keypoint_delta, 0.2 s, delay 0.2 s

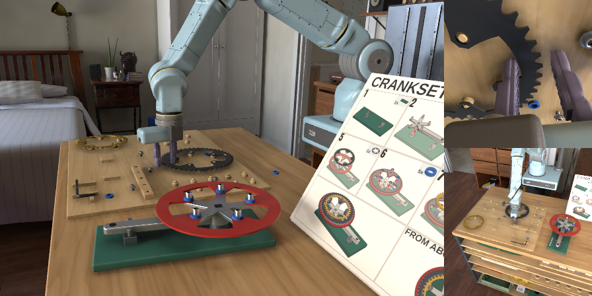R -125 299 890, 0 100 -1, -86 0 -51, 29. Base. Camera 1156, 0 29 96, 100 -1 0

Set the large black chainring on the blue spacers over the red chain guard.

R500501500475499485525499514 B500500500
